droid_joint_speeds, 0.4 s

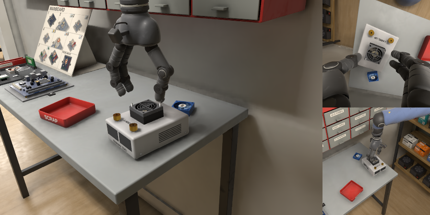R joints -28 123 19 112 -65 21 51, 640 -556 897, 1 1 -100, 19 98 1, 79, tips 0 -51 177, 15 50 178, -15 50 178. Torso joints 537. Base. Camera 96 -845 1140, 83 36 -43, 38 -92 -5

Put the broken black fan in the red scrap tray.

[-0.03, -0.03, 0.04, -0.04, -0.04, -0.01, 0.60, 0.48, 0.000, 0.000, 0.000, 0.000, 0.000, 0.000, 0.000, 0.000, 0.000, 0.000, 0.000, 0.000, 0.000]
